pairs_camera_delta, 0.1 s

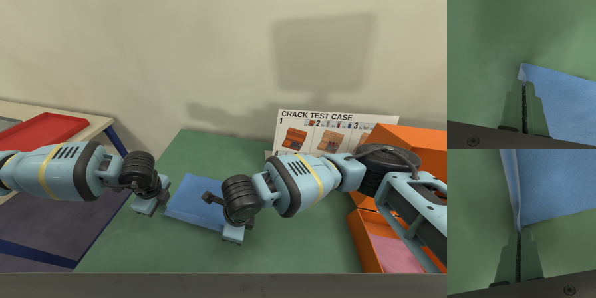R 31 246 455, -2 71 70, 24 -68 69, 2. L -207 199 502, -1 72 70, 25 -67 70, 2. Base. Head 0 44. Camera 550, 0 -72 -70

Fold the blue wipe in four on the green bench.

R: position x=+5 y=-21 z=+4 rotation rx=+0.0 ry=+0.1 rz=-0.1 grip=-2 | L: position x=+4 y=-20 z=+3 rotation rx=-0.1 ry=+0.2 rz=+0.0 grip=-2 | head pan=+0.0 tilt=+0.1
